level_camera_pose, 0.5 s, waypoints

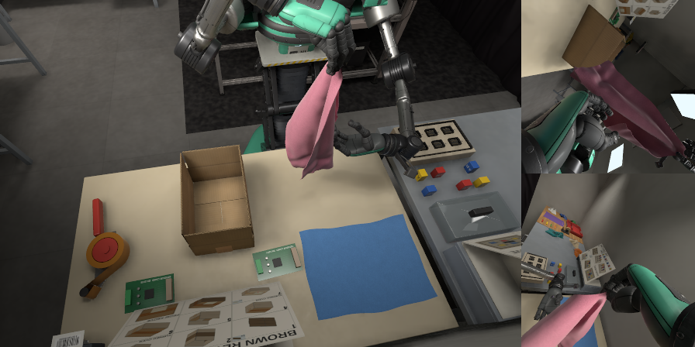R 137 355 455, 35 92 -14, 87 -38 -32, 0, tips 14 58 117, 22 55 126, 4 52 124, -12 49 122, -28 51 110. L 217 587 483, -64 -76 15, 77 -62 13, 31, tips 16 -24 124, 21 -70 125, 4 -70 125, -13 -71 122, -27 -73 109. Base. Camera 1711, 0 86 51, 100 0 0
R534589364535592486587462468000t500500500i500500500m500500500r500500500l500500500 L554647371436424515577438513031t500500500i500500500m500500500r500500500l500500500 B500500500

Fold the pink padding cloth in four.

Rt505517488i497479489m501491495l500501500 L549643372436424515577438513032t500501500i500499500m500499500
